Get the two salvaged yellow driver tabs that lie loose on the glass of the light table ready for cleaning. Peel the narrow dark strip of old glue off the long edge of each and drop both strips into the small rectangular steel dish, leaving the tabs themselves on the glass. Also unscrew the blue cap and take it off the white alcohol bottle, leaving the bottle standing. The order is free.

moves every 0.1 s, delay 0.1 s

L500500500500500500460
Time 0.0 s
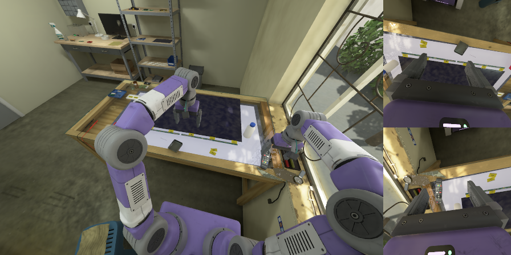C550 R598636323500600500403500524094e577566252 L496616357500600500403500524094e456567294

L507511500500505500460
L519528501500513500460
L527540502500519500500
L529543502500520500500
L528542502500520500460
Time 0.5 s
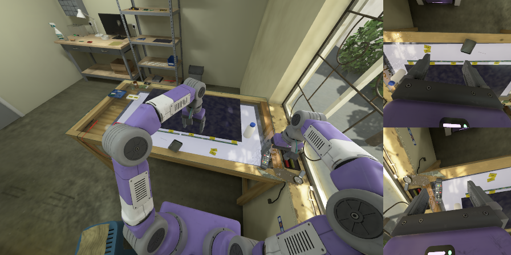C550 R598636323500600500403500524094e577566252 L504628357500600500410500543072e459568297

L528542501500520500460
L528542501500519499460
L528542502500519499464
L528542502501520500500
L528542502501520500500
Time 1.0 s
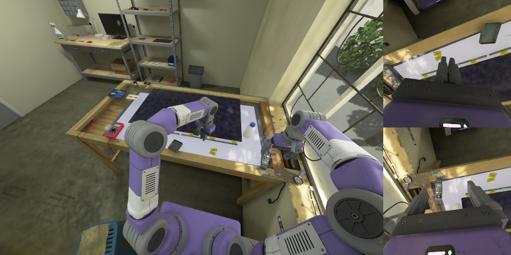C550 R598636323500600500403500524094e577566252 L518649358500600499428500570007e467574305

L528542501500520500500
L528542502500520499500
L528542502500520499500
L528542502500519500500
L528542502500519500500
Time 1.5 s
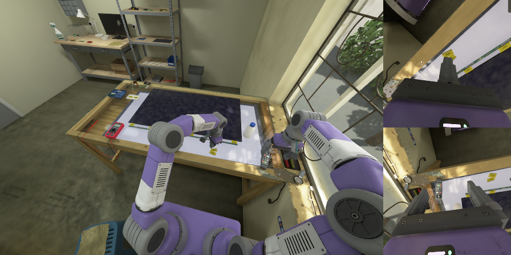C550 R598636323500600500403500524094e577566252 L534674359500600500462500593000e478586315

L528542502501520500500
L520531501501525499500
L509514500500533499500
L501502500500539500500
L499499500500541500500
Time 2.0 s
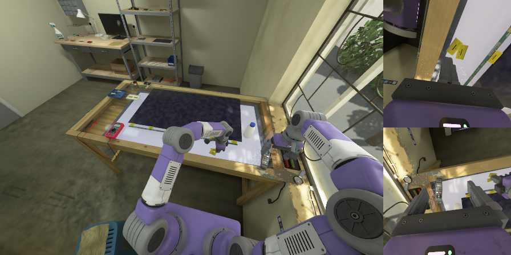C550 R598636323500600500403500524094e577566252 L544689359500600500511500599000e487599321

L500499500500530500500
L500500500500514500500
hold
hold
hold
R500501501500501500500
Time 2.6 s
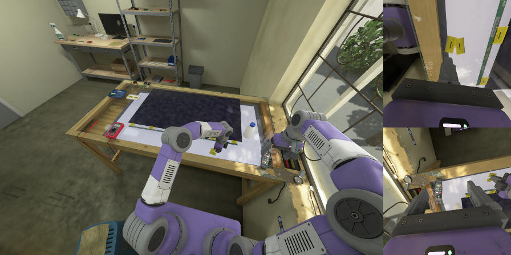C550 R598636323500600500403500524094e577566252 L544689359500600500545500589000e486600323

R500504502501503500500
R501508504502505499500
R501512506502508499500
R501515508503511499500
R500519510504514499500e504503503
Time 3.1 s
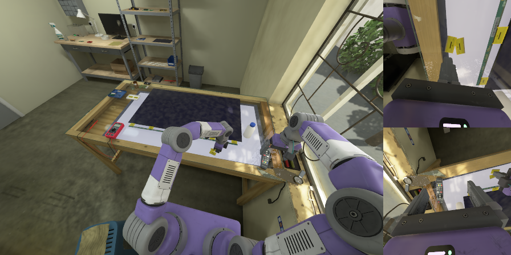C550 R598638325501600502404500529094e577566253 L544689359500600500545500589000e486600323

R500522511505516499500e506504503
R500524511506518500500e506504504
R497526513507520501500e505503504
R495529514509522502500e506504505
R493530514510524503500e507505504
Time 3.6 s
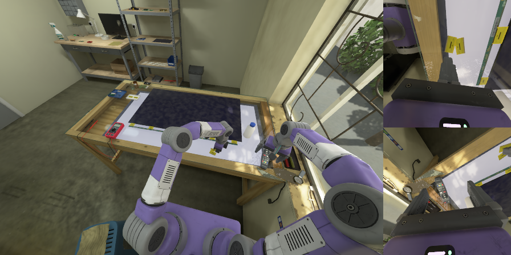C550 R598651331504599511419497559094e580568256 L544689359500600500545500590000e486600323

R491530513510525505500e507506505
R488530512510525508500e508506505
R484529512511526511500e509506504
R481527511512527513500e510507504
R478525509512527515500e510507503
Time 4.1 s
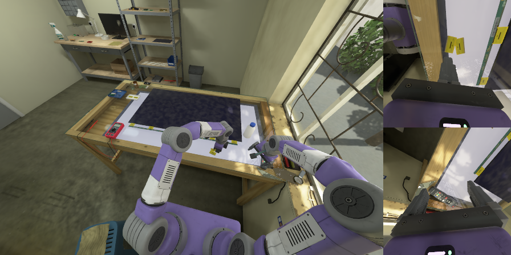C550 R592667338501596528455476586094e584571259 L544689359500600500545500590000e486600323

R475522508511526518500e511508503
R472518507510526521500e511508503
R471514506509526523500e511508502
R469510504509524525500e512509501
R469506502508523526500
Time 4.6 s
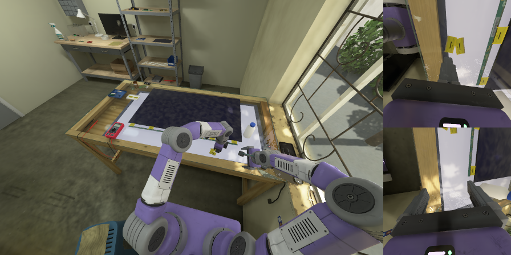C550 R578679342488587548512453587094e589575261 L544689359500600500545500590000e486600323

R469502500506521527500e511509499
R470499499505519527500
R471496498504517527500
R474493498503516526500e510508499
R477492497502514525500e508506500
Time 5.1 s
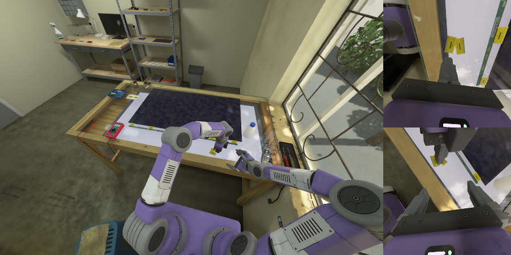C550 R562679343471570565564463568094e595580260 L544689359500600500545500590000e486600323

R479491497502511523500e507506499
R483491497501509520500e507506498
R487492497501507517500e506505498
R489492497501506513500e505503499
R492494498500504509500e503502499
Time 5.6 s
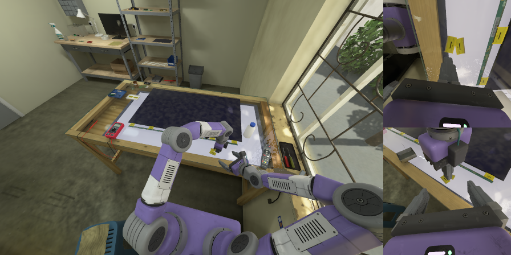C550 R552674341461554574585492551094e599582259 L544689359500600500545500590000e486600323

R496497499500502506500e502501499
R498499499e501501500
hold
R500500500
hold
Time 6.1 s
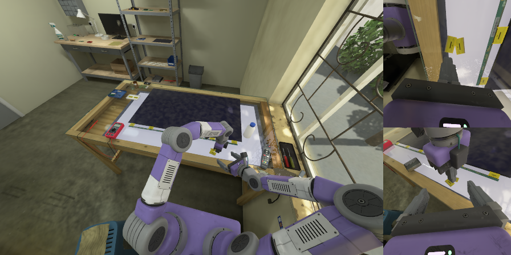C550 R550673340459550576588500548094e600583259 L544689359500600500545500590000e486600323

R500501501500500500460 L500501501
R499514502500500500460 L498510503
R499531504500500500460 L496522505500501500500
R499542506 L496527506
R498542506 L498523505500501500500
R499528503499501499460 L498515502
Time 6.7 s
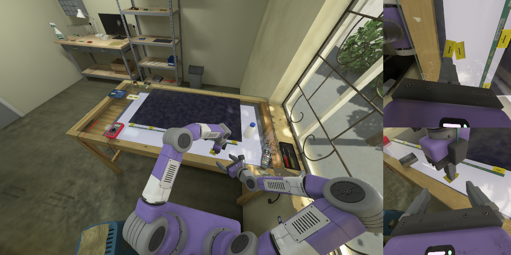C550 R549684342458550576588500548081e604593267 L543696361500600500546500589000e486604325

R499511501500501499460 L499508500
R500501500500500500460 L500504500
R500500500500500500462 L500503500
R501500500 L497503499500494500500
L492503497500486500500
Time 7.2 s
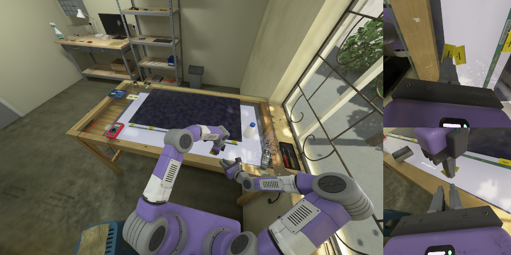C550 R549691343459550576588500547009e606600273 L543701362500600500546500589000e487607326

L486503495500481500500
L483503494500480500500
L481503494499480500500
L481503494499479500500
L486503496499468501500
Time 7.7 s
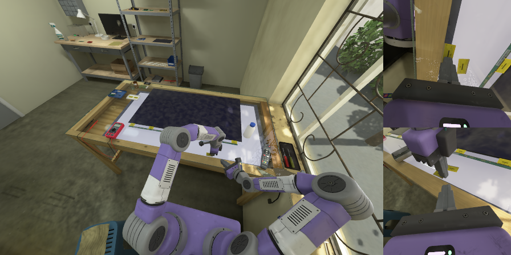C550 R549691343459550576588500547000e606600273 L536701360501600500516500599000e483602325

L494503497500455501500e505494495
L499503499500447500500
L500503499500445500500
L499503499499445500500
L500503499500445500500
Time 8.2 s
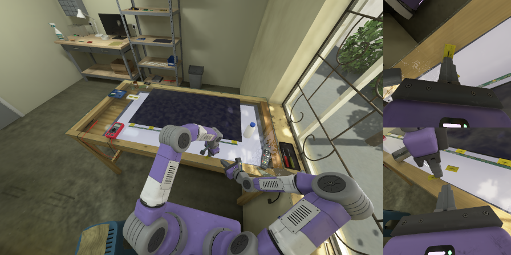C550 R549691343459550576588500547000e606600273 L533701359500600500441500581000e486597321

L500503500500444500500
L500503500500444500500
L500503500500445500500
L500503500500445500500
L500503500500445500500
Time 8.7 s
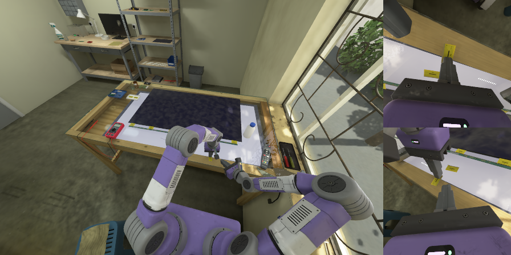C550 R549691343459550576588500547000e606600273 L533701359500600500400500493000e493595316

L500503500500444500500
L500503500500444500500
L500503500500445500500
L500503500500445500500
L500503500500446500500
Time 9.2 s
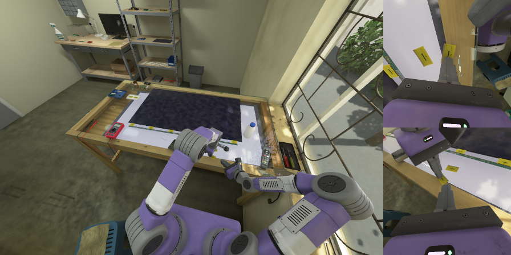C550 R549691343459550576588500547000e606600273 L533701359500600500453500412000e501594311

L500503499500463500500
L500503499500484500500
hold
hold
R493504513500503500500 L500500500
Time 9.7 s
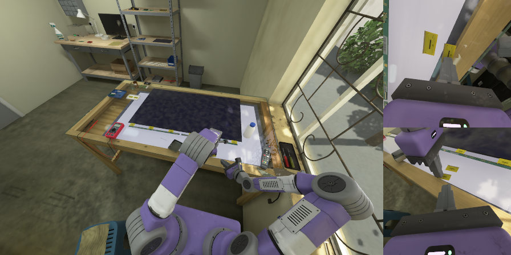C550 R549691343459550576588500547000e606600273 L533701359501600500504500400000e505594308

R486508524500506500500 L499496501500500501514
R483508528500506500500 L495491507
R485506526500505500500e481506527 L492488511500501500500
R488505523 L494491508
R490504521
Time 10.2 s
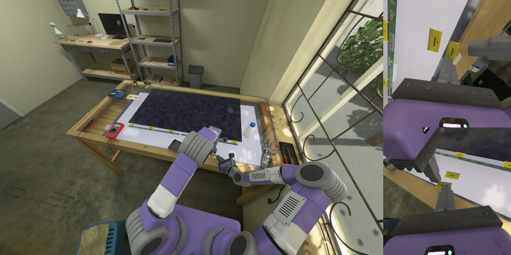C550 R543694354465550579592500540000e599603284 L531697361500600500504500400001e503593308

R494505515 L500500501
R496507509
R498507503
R500505501
R501503500 L500500500
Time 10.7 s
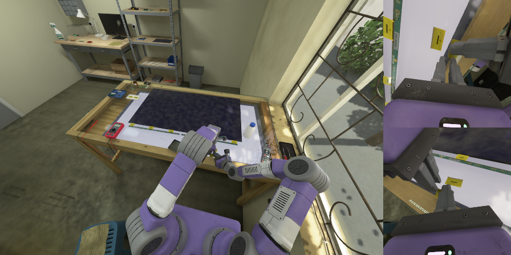C550 R539697361466550580592500540000e596607290 L530697362500600500503500400014e503593308

R500502500
hold
hold
R500501499 L499506500500499496500
L499512500500499493500
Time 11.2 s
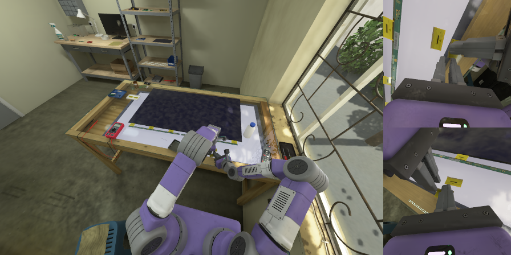C550 R539698361466550580592500540000e596608290 L531697362501600500503500400014e503593308

R500500500 L499511500500499495500
L500506500
L501503499
hold
hold
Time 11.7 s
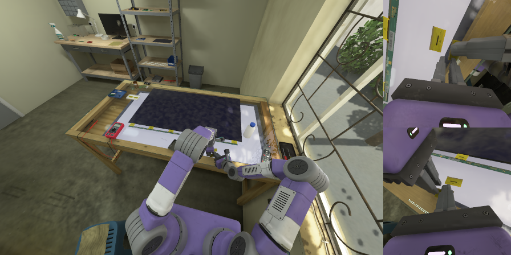C550 R539698361466550580592500540000e596607290 L530700362506600500505500400014e500594311

L500501499
L500501498500500500497
hold
hold
L500501500500500500497
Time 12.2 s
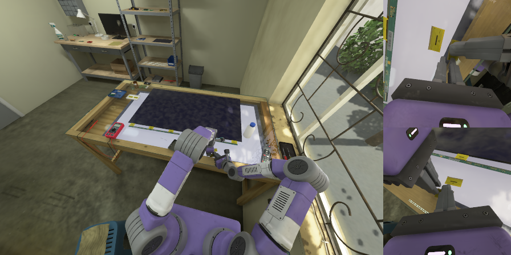C550 R539697361466550580592500540000e596607290 L530700361506600500505500400011e500593310

hold
L500501501500500500497
hold
hold
hold
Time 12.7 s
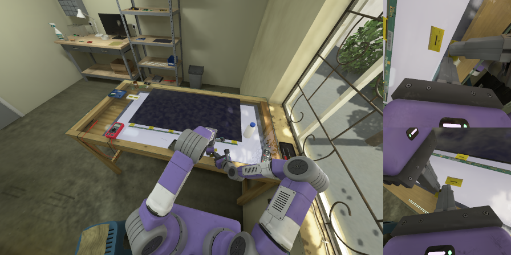C550 R539698361466550580592500540000e596607290 L530700361506600500505500400000e500593310

R500502500
hold
L500498501
L500495501
L501489502
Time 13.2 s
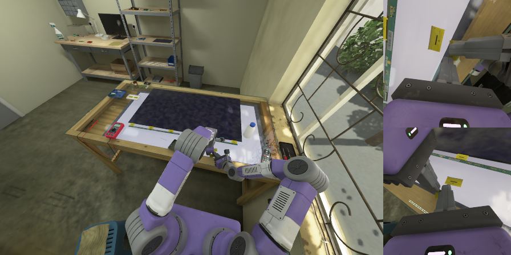C550 R539698361466550580592500540000e596608290 L530700361506600500505500400000e500593310

L501485503
L502481505500500501500
L501480505500500503500
L502477507500500504500
L501477507499500505500
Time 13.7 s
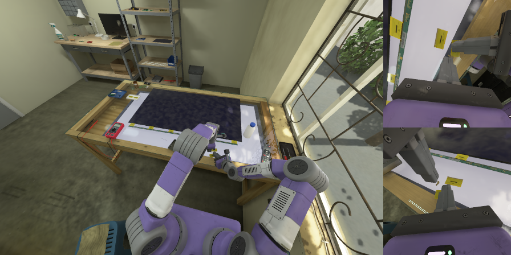C550 R539698361466550580592500540000e596608290 L531691363504600500505500400000e500590308

L500485505
hold
L500500500
hold
hold
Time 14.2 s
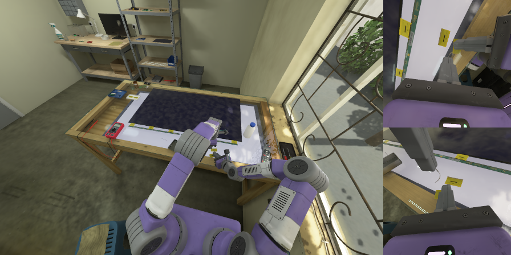C550 R539698361466549580592500540000e596608290 L531686365500600500505500400000e501590307

hold
hold
hold
hold
hold
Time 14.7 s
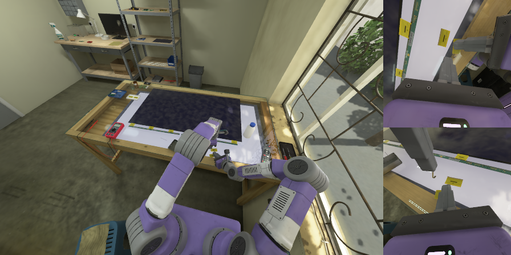C550 R539698361466549580592500540000e596608290 L531686365500600500505500400000e501590307

hold
hold
hold
hold
hold
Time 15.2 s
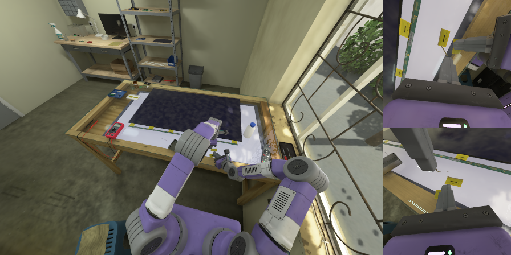C550 R539698361466549580592500540000e596608290 L531686365500600500505500400000e501590307

hold
hold
hold
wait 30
R500499500 L480501503500492500500
R501496500 L460501506500484500500
